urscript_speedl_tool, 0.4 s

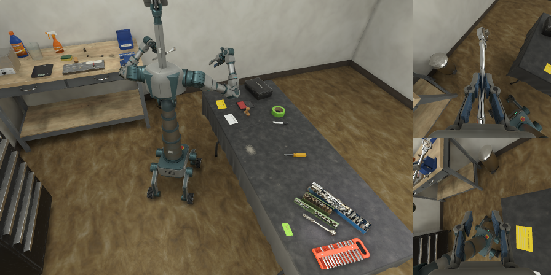R 66 1080 1965, -55 72 43, 83 51 23, 40. L -364 1063 2128, 47 71 52, 74 0 -68, 11. Base. Camera 1427, 1 71 71, 100 -1 0

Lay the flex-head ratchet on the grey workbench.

speedl(in_tool([0.000, 0.000, 0.000, 0.00, 0.00, 0.00]), a=5) # right
rq_move(148) # right
speedl(in_tool([0.000, 0.000, 0.000, 0.00, 0.00, 0.00]), a=5) # left
rq_move(255) # left
set_base([0.255, 0.198, 0.313])
